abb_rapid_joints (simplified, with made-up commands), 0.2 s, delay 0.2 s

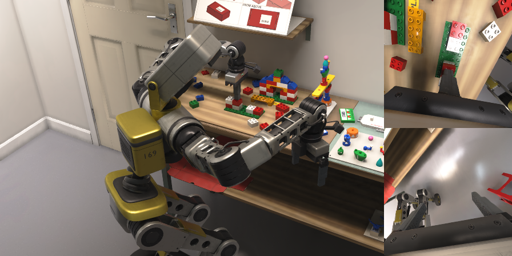R joints 25 118 -10 108 120 -98 11, 291 -447 159, 0 0 -100, 0 -100 0, 110. L joints 101 45 -86 106 -79 99 3, 422 175 71, 0 0 -100, -86 -51 0, 0. Torso joints 214. Base. Camera -455 -1324 1074, 34 76 -55, 89 -45 -8
T_ROB_R: MoveAbsJ [25.3,117.9,-10.1,108.2,119.6,-97.7,11.5], v10, fine, tool0;
T_ROB_R: g_MoveTo 110.0;
T_ROB_L: MoveAbsJ [100.9,44.6,-86.3,105.6,-79.3,98.7,2.6], v10, fine, tool0;
T_ROB_L: g_MoveTo 0.0;
Set_torso [214.1];
Set_base [0.0,0.0,0.0];

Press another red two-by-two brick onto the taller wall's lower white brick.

T_ROB_R: MoveAbsJ [24.6,117.9,-9.6,108.0,119.7,-97.7,11.5], v20, fine, tool0;
T_ROB_L: MoveAbsJ [99.5,44.8,-87.0,105.9,-80.5,97.5,2.6], v30, fine, tool0;
T_ROB_L: g_MoveTo 1.0;
